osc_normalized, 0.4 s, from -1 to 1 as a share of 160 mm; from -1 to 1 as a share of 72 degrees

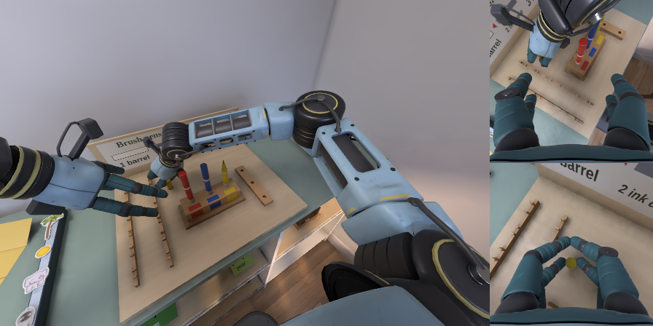R 586 -11 71, 50 29 -82, 50 -86 0, 0, tips 19 -8 131, 19 5 131, -19 15 131, -19 -15 131. L 421 38 209, 29 -49 -82, -86 -51 0, 112, tips 18 65 131, 19 -65 131, -19 -65 131, -19 65 131. Base. Camera 126 -43 470, 64 -38 -67, -51 -86 0

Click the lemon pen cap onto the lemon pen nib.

[-0.129, -0.149, 0.453, 0.000, 0.000, 0.000, 1.00, 0.000, 0.000, 0.000, 0.000, 0.000, 0.000, 0.000, 0.000, 0.000, 0.000, 0.000, 0.000, 0.000, 0.000, 0.000, 0.000, 0.000, 0.000, -1.00, 0.000, 0.000, 0.000, 0.000, 0.000, 0.000, 0.000, 0.000, 0.000, 0.000, 0.000, 0.000, 0.000, 0.000, 0.000]
